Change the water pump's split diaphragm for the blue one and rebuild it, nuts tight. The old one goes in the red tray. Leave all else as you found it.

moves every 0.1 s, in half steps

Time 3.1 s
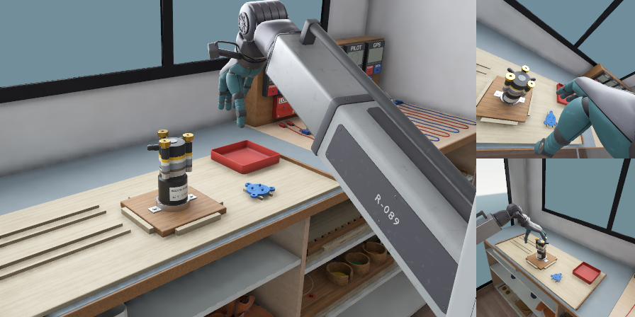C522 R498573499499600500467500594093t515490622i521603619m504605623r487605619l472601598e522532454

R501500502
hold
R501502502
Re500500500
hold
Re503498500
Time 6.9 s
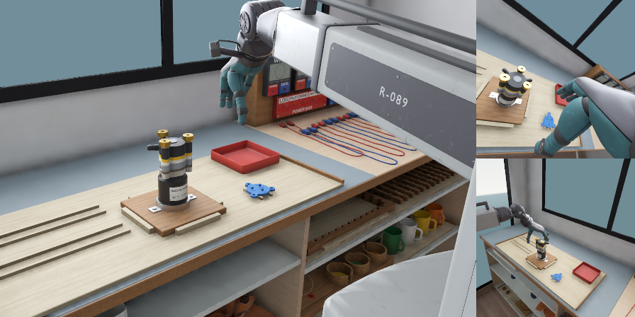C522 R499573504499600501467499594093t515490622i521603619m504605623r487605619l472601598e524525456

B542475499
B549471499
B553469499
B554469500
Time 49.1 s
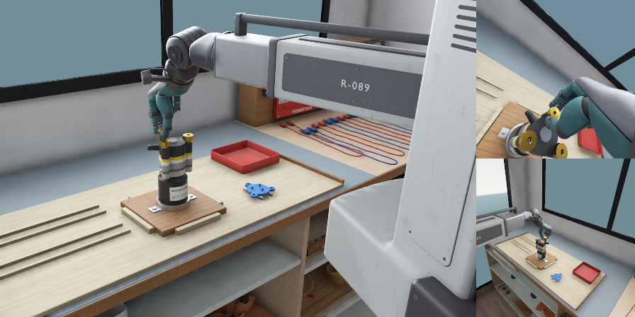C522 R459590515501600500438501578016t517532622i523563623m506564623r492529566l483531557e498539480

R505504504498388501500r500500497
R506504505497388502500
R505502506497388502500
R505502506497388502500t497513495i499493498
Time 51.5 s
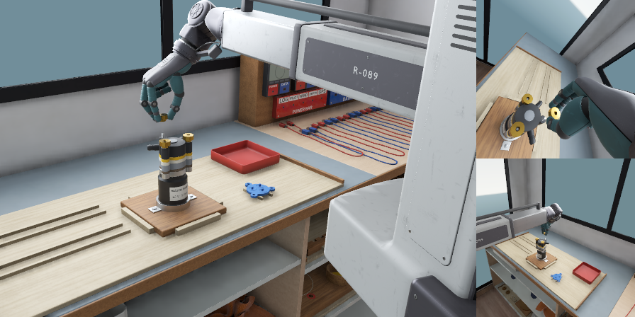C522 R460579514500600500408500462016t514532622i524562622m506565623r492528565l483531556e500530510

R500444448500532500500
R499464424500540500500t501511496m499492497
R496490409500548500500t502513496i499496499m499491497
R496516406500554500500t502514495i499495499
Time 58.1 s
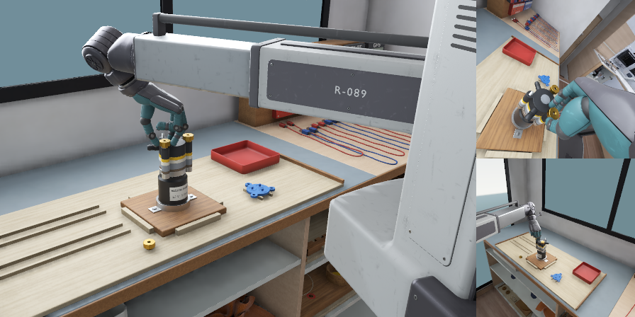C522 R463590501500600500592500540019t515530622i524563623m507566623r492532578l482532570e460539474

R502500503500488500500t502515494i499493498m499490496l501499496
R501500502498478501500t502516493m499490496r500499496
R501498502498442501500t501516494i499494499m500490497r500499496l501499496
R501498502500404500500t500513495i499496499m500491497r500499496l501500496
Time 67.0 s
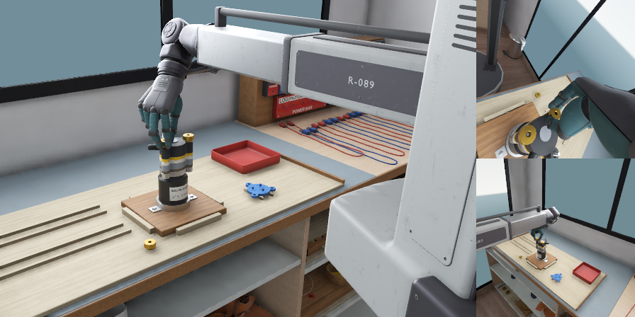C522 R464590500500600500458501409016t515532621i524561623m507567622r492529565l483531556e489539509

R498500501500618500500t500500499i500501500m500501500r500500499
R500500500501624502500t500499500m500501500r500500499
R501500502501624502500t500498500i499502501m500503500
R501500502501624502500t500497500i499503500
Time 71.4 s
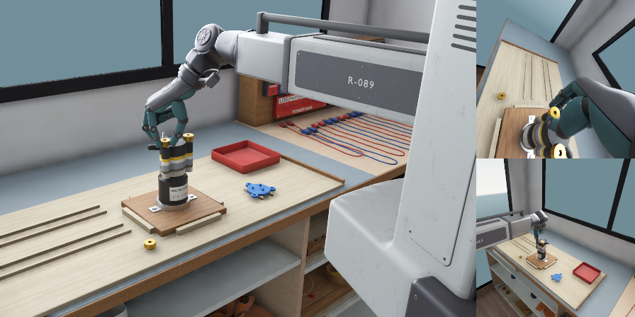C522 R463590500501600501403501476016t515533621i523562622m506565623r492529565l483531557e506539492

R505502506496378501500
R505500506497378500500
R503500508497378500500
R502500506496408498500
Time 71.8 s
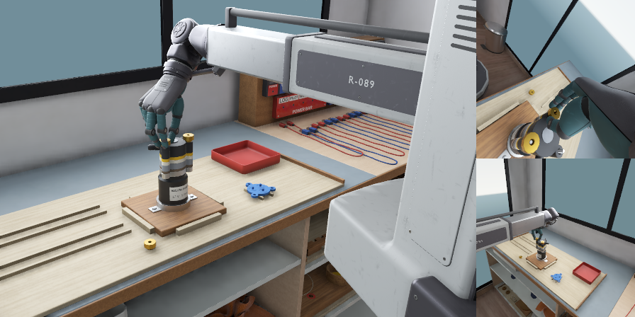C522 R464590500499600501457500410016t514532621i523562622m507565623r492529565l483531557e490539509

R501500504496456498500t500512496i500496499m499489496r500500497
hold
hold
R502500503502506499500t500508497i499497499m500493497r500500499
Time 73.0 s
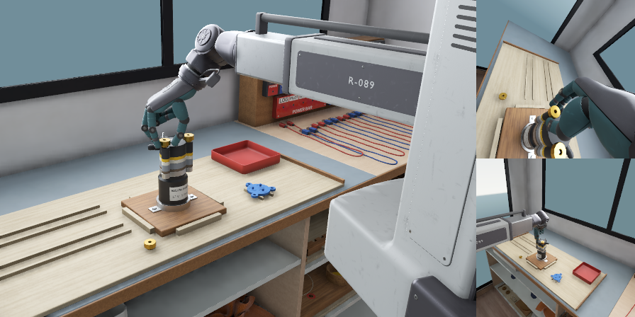C522 R464591500501600499400501497024t514529621i523567623m506569623r492529565l483531556e508539488

R498498501504618502500
R498498501504616502500m500499500
R498498501503614500500m500499500r500500503l500500504
R501498504504616499500t501499500
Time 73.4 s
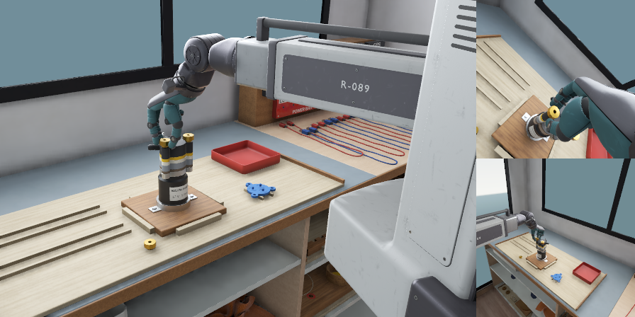C522 R463590500500600498431501572025t514528621i523567623m506570623r492529566l482531557e505539469

R499498506504620499500i501500500r500500503l501499504
R498498504504624499500r500500503l500500505
R501498504503624498500i500501500r500500503l500501504
R501498504502624499500i500501500r500501503l500501504
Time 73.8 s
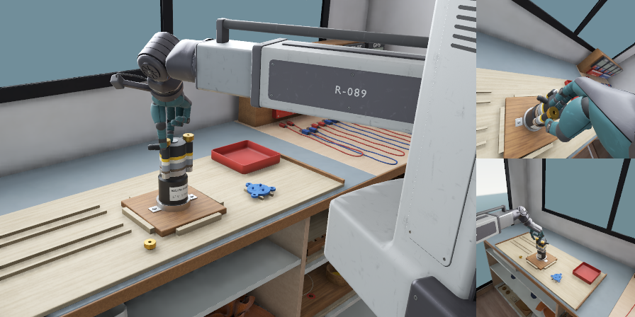C522 R463590500499600499511501599026t515527621i524567623m506569623r492529571l482531563e486539461

R501498504502624499500r500501503l500501504
R500498503500624497500r499501503
R500498503499622498500r499501503
R500498503499586498500r499501503l500501502
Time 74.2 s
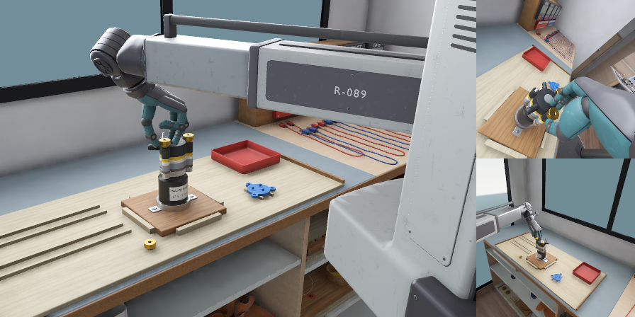C522 R463590501499600501585501553026t515527621i524568623m506569623r491530575l482532566e464539471

R502500503498540497500t500499501l500501502
Ri500501501r500501502l500501502
R501500502l500500502
Rt500501500m500499500l500500503
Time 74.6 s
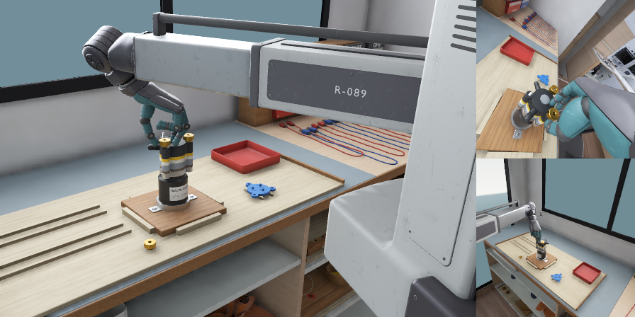C522 R463590501500600500593500537028t515526622i524569623m506569623r491531577l482533568e460539475

Rt500505500i500496500m500495500
Rt500506500i500492499m500494500
R501500502500498500500t500506500i500493499m500494500
R501500502500496500500t501503499i500497499m500499499
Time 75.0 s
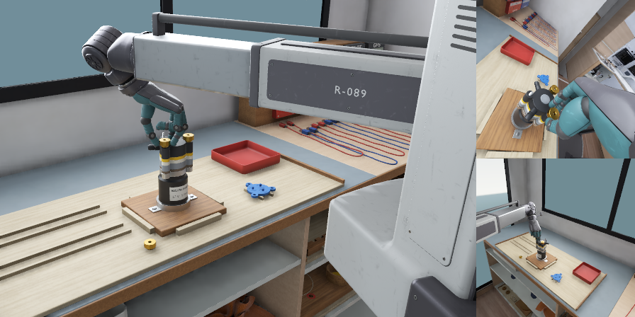C522 R463590501500600500593500538019t515530623i524563623m506564623r491531578l482532570e460539475

R501500502500494500500t501508497i499497499m500497498r500499498l501500499
R502500503500494500500t501513495i499494499m500494497r500499496l501499496
R502498503500490500500t501515495i499493499m500493497l502499496
R502498503500486500500m500493497r500499496l502499496
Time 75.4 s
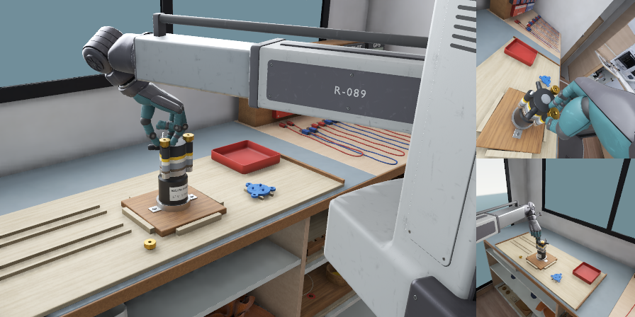C522 R463590501500600500590500543016t515531622i523561623m506563622r491531576l483532567e461539474

R501500502498454501500r500499496l501500496
R501500502498412501500t500510497i500497500m500496499r500499496l501499496
R503498500500386500500m500495499r500499496l501499496
R503500500500380500500t501512496i499496499r500499496l501500496
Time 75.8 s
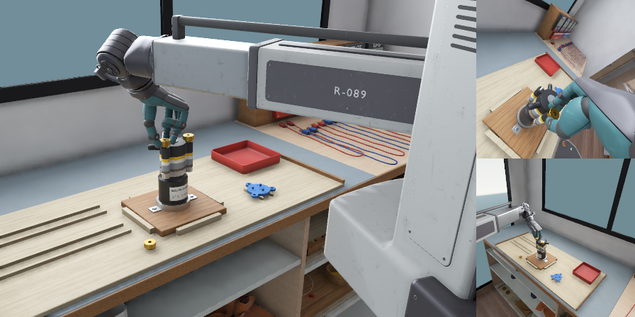C522 R463590501500600499555501583016t515530622i524560622m507563623r492529572l484531562e472539465

R503500500500380500500t501514495i499495499m499494498r500499496l500500497
R506500501498378501500t500515494r500499496l500500498
R506502501498378501500t499515495r500500496l500500498
R506502501500378503500i499493498m500494497r500500496
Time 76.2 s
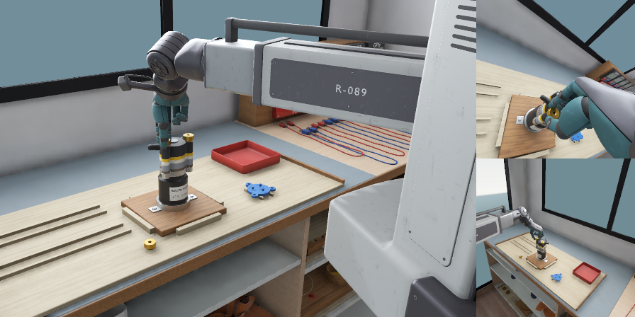C522 R463590500501600499471501596016t517531622i524561623m506563623r492528568l484531558e495539462

R506502501500380503500t498513495
R507502503498384501500
R505502504498384501500t498512496i498492498m500492497r500500497
R505502504497380502500
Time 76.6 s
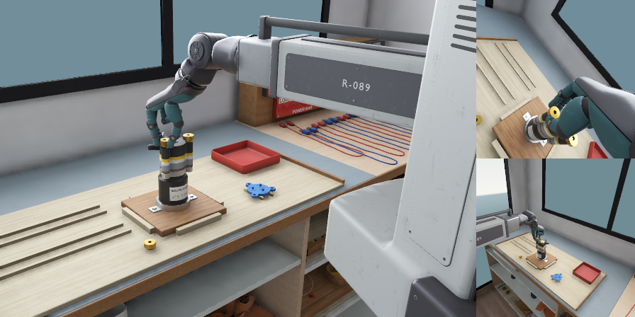C522 R463590500501600501409501541016t516533621i524562623m506564623r492528566l483531557e508539476

R506502505497378502500
R505502506496378501500
R505502506496376501500
R505500506496378501500
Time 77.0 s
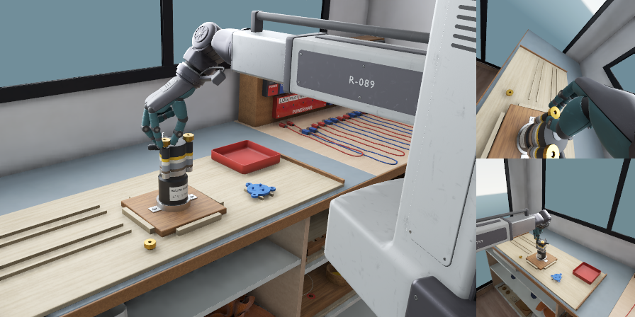C522 R463590500500600501411500455016t515532621i524562623m506564623r492528565l483531556e503539497

R504500505496378498500
R502500506498378497500
R502500506496408498500
R502500506496456498500
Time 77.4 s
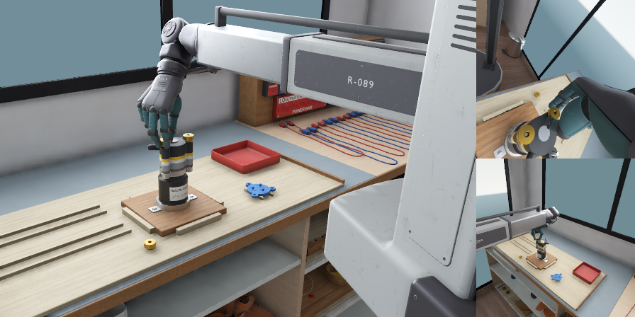C522 R464590500499600501471500404016t514532622i524561623m506564623r492528565l483531556e486539510

hold
hold
R502500503499506498500t500508497i499495499m500494498
R502500503500518500500t500502500i500499500m500498500r500500499l500500501
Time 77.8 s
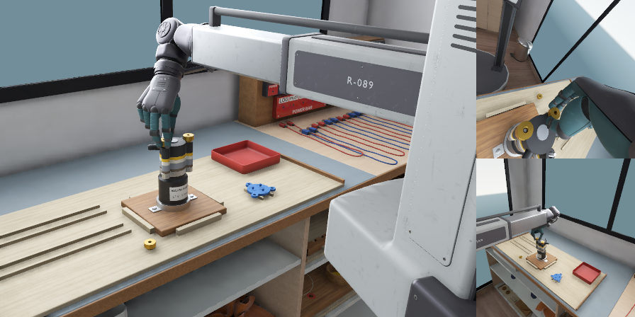C522 R464590500500600500474500403016t514532621i524561623m506565623r492528565l483531556e485539511

R501502502500556500500t500499500i500501500m500501500r500500501l501500500
R501502502500598500500r499500500l501500500
R501502502500620500500t501499500i500501500m500500499r500500499l501500500
R501500502501624502500i500501500m500500499r500500499l499500500
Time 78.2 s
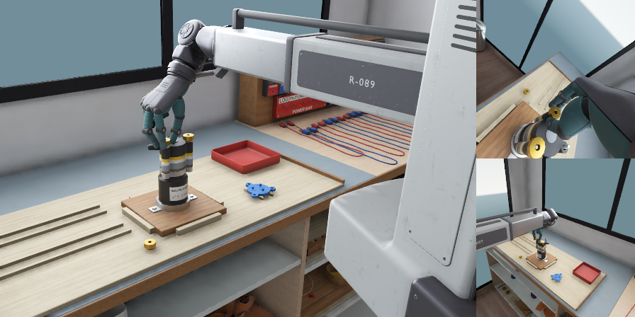C522 R464590500501600500424500434020t514530622i524563623m507567623r492528566l484531556e498539503

R501500502501624502500t500497500i500503500m500502500
R501500502501624502500i499503499m500503500
R498498501503624500500i499502499m500502500l501500500
R498498501503622500500i499502498m500500499
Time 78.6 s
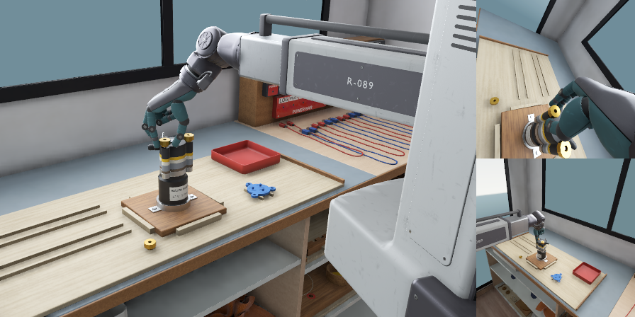C522 R464590500501600499402502518025t514528622i524567623m507570623r492528565l483531556e508539483

R498498501504618502500i500500499m500499500
R500498503504614502500t500499500m500499500r500500501l500500502
R498496504504616502500t501499500i500500501r500500503l499500504
R498496504503620500500i500501501l499500505
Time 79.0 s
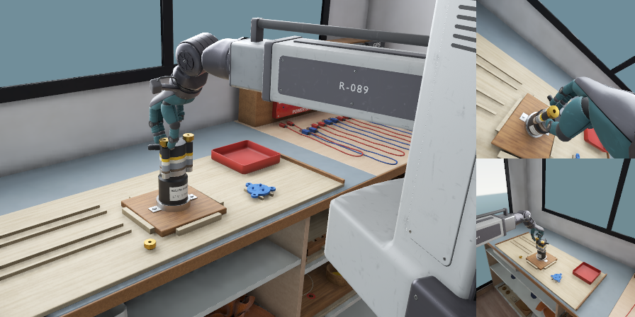C522 R463590500500600498448501585026t514527622i524567622m507569623r492528566l483531557e501539465

R498498504503624500500r500500503l500499506
R498498504503626498500r499502506l500501506
R499498506503626498500r499502506l500501505
R499498506502624499500r500502505l500501504
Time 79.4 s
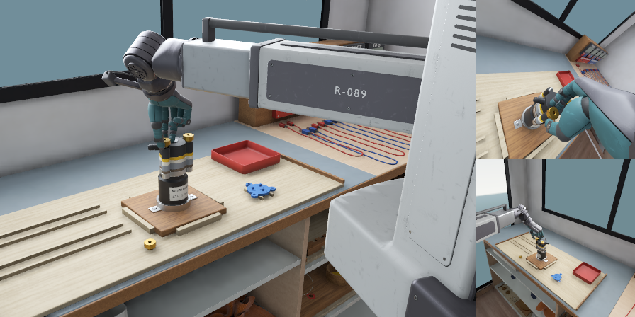C522 R463590501499600499533501594026t515527622i524568623m507568623r491530573l482531564e480539462

R501498504502624499500r500501503
R501498504499622498500r500501503l500501502
R500498503499590498500l500501505
R501498502498542497500r500501502
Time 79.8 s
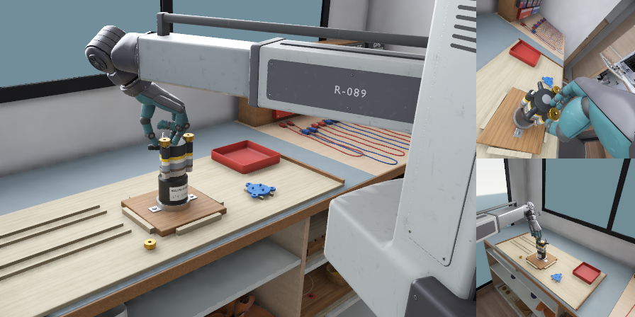C522 R463590501499600500591501541026t515527622i524568623m507568623r491531577l482532568e461539474

Rl500501502
Rl500501501
Ri500501500
Rt500504500i500498500m500497500l500500501
R500500503500498500500i500497500m500496500
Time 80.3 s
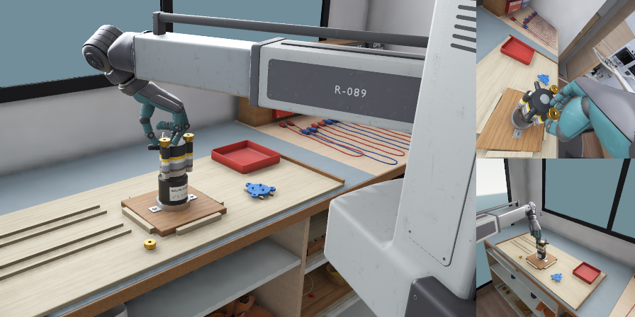C522 R463590501500600500593500537026t515527622i524568623m507568623r492532578l482533570e460539475

Rt500504500m500496500
R502500503500498500500t500499500i500497500m500496500
R504500502500496500500i500497500m500501500
R501500502500494500500i500497500
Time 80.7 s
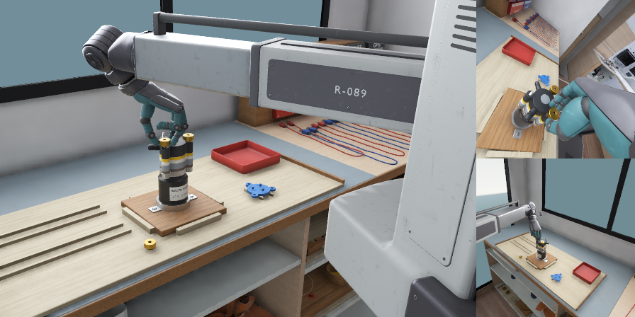C522 R463590501500600500592500539022t515528622i524564623m507564623r492532578l482532570e461539475

R501500502500490500500t501504499i500501500m500498499
R501500502500484500500t501509498i500499500m500495499r500499497l501500498
R501500502500454500500t501509498r500499496l501499496
R501500502500414500500t501507498r500499496l502499496
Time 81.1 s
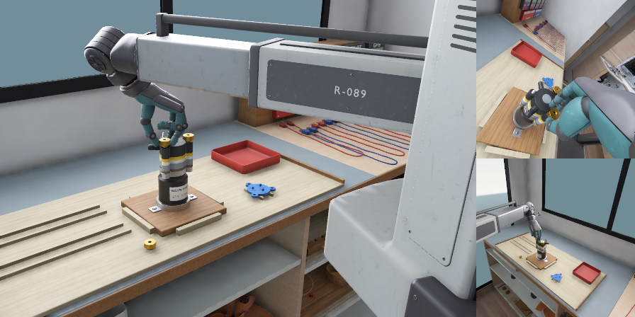C522 R463590501500600500584500555019t515530622i524564623m507564623r492531576l482532568e463539471

R503500500500388500500t500507498i500498499m499495498r500499496l501499496
R503500500498380501500t500508498r500499496l501499496
R502500503498378501500t499510497i499497499m500494498r500499496l501499496
R504500502498378501500t499511497i499496499r500499496l501500496
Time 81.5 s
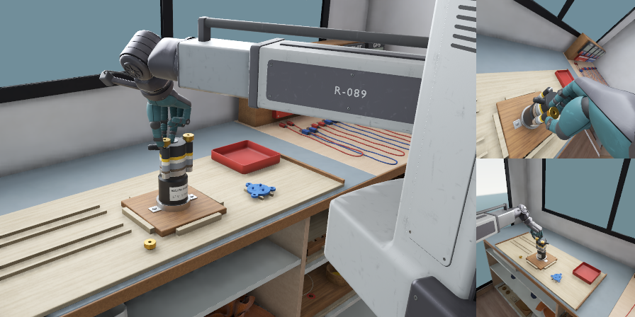C522 R463590500501600499515501599017t516530622i524563622m506563622r492530572l483531563e484539461

R503502500500378503500t499513496i499496499m500494498r500499496l501500496
R503502500500378503500t499513496i499495499m500493498r500499496
R504502502500380503500m500492497r500499496l500500497
R504502502498382501500t498512496i499494499r500500496
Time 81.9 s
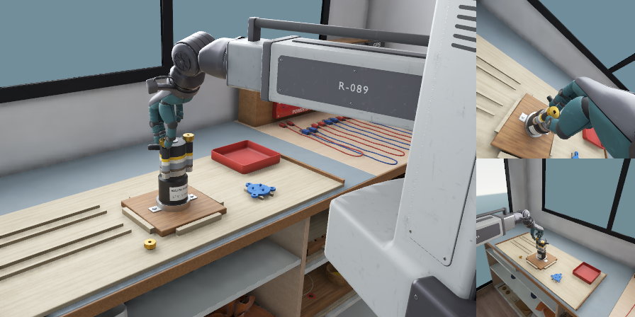C522 R463590500501600500433501574016t517532621i524564623m506564623r492529568l484531559e503539467

R504502502497384502500r500500496
R505502504497380502500
R505502504497378502500
R504502502496378501500
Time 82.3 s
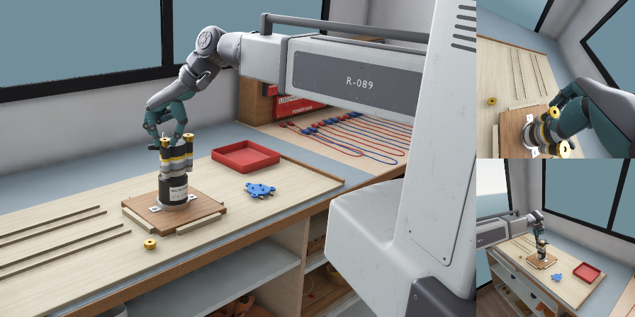C522 R463590500501600501400501497016t516532621i524563623m506564623r492529565l483531557e508539487

R504502502494378499500
R504502505494378499500
R504500505496378498500
R504500505496378498500
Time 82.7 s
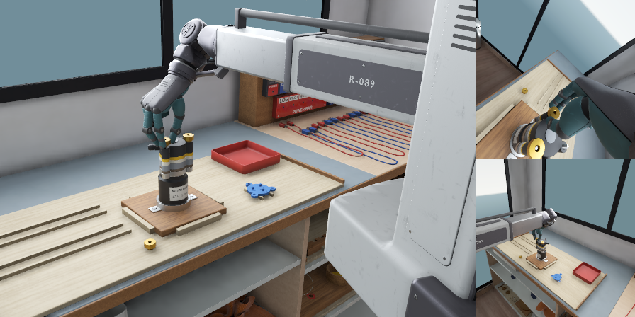C522 R463590500499600501439501421016t514532621i524563623m506564623r492529565l483531557e495539506

R504500505496410498500
R502500503496456498500
hold
hold
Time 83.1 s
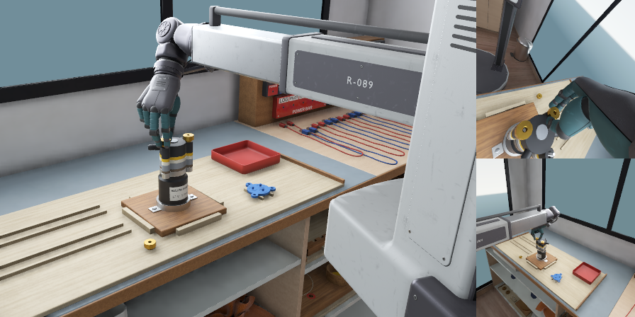C522 R463590500499600500476500403016t514532621i524563623m506564623r492529565l483531557e484539511

R502500503499506498500t500508497i499497499m500493498r500500498
R504500502499518498500t500502499i500499499m500498499r500500499
R503502500500558500500t500499500i500501500m500501500r500500501
R503502500500598500500r500500501
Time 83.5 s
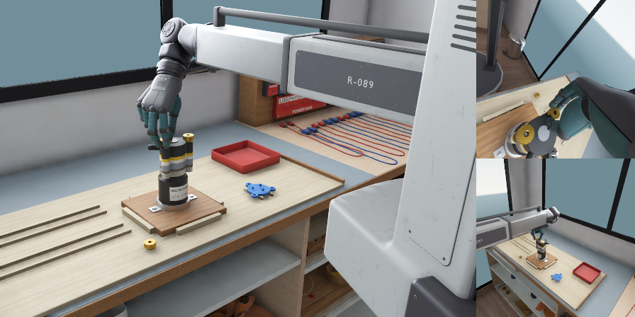C522 R463590500500600500458500409019t513531621i524563622m506565623r492528565l483531557e489539510

R503500500500620500500t501499500i500501500m500501500
R500500500500624500500i500501500r500500499
R500500500501626502500t500497500i500503500m500502500r500500499
R501498502501626502500m500502499
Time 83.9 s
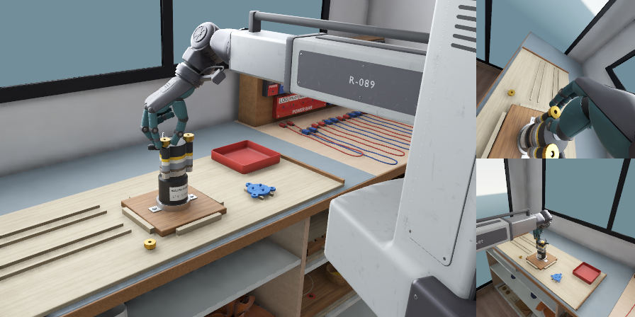C522 R463590500501600499404501474022t514529621i524566623m506567623r492528566l483531557e505539494

R501498502503624500500t500498500
R498498501504620502500t501498500i500501500r499501504l499501504
R498496501504616502500r499501506l499500505
R498496501504614502500r499501506
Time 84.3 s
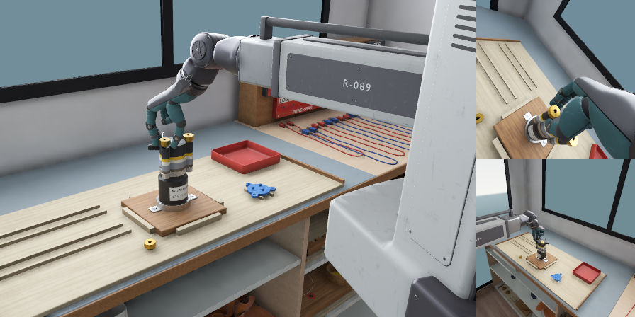C522 R463590500501600499417502556026t515527621i524568623m506569622r492529569l482531560e507539472

R498496504504618502500i500501500r500501506l500501508
R498498504504622502500r500501505l500501508
R498496504503626500500r500501505
R499496506503626500500
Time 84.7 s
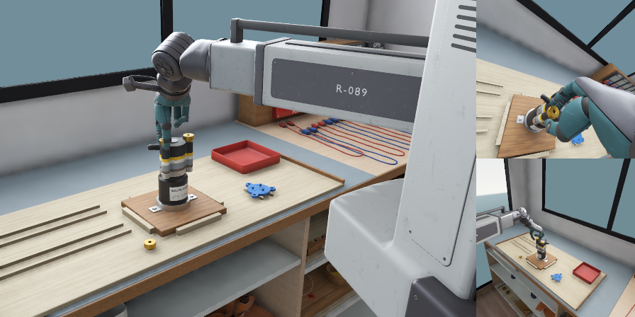C522 R463590500500600499489501599027t515526621i524569623m506569622r492530576l482531568e491539461

R497496507503626500500m500500501r500501501l500501502
R499498506502624499500l500501502
R500498503502624499500
R501498504500624497500
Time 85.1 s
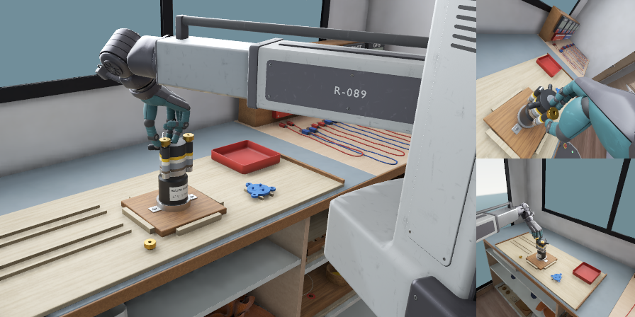C522 R463590501499600500570501571027t515526621i524569623m506569623r492531578l482532570e469539467

R501498504499590498500
R501498504499542498500
hold
R501500502
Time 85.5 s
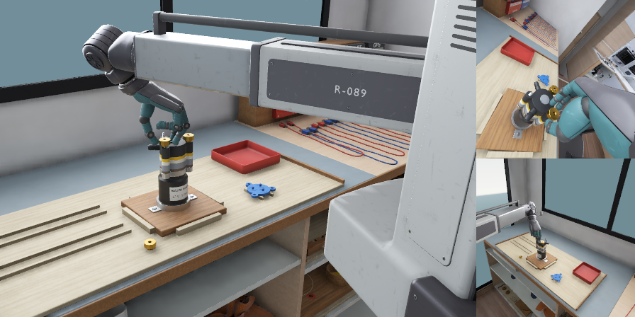C522 R463590501500600500593500537027t515526621i524569623m506569623r492531578l482532570e460539475

Ri500501501m500499500
Rt500503501i500498501m500495500
Rt500504501i500495500m500494500
R501500502500498500500i500492499m500494500
